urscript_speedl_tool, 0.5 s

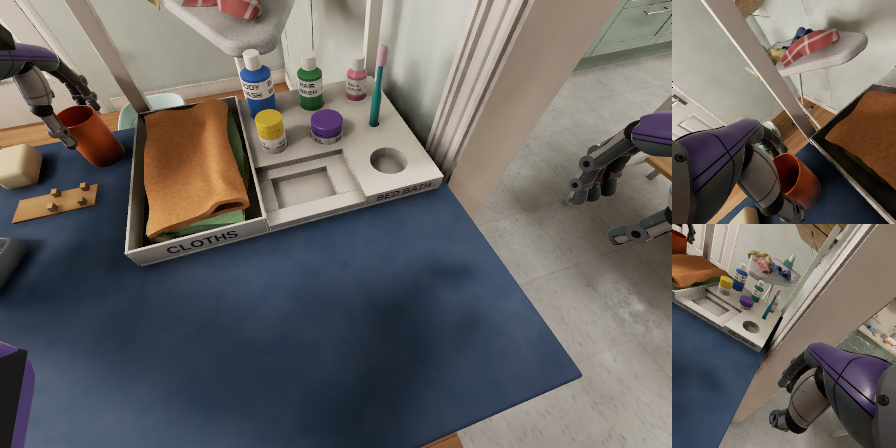R 264 234 173, 0 100 0, -22 0 98, 34, tips 15 22 124, 21 71 126, 4 71 125, -12 72 122. L -393 284 382, 0 100 0, 17 0 -99, 72, tips 15 -3 125, 24 -90 125, 6 -89 125, -10 -40 66. Base. Head 8 56. Camera 356, 0 83 56, 100 0 0

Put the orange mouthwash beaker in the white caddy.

speedl(in_tool([0.000, 0.000, 0.000, 0.00, 0.00, 0.00]), a=5) # right
rq_move(165) # right
set_thumb([0.000, 0.000, 0.000]) # right
set_index([0.000, 0.000, 0.000]) # right
set_middle([0.000, 0.000, 0.000]) # right
set_ring([0.000, 0.000, 0.000]) # right
speedl(in_tool([0.001, 0.001, -0.002, 0.00, 0.00, 0.00]), a=5) # left
rq_move(107) # left
set_thumb([0.000, -0.010, 0.000]) # left
set_index([0.000, 0.015, 0.000]) # left
set_middle([0.000, 0.014, 0.000]) # left
set_ring([0.000, 0.000, 0.000]) # left
set_base([0.000, 0.000, 0.000])
set_head([0.00, 0.00])
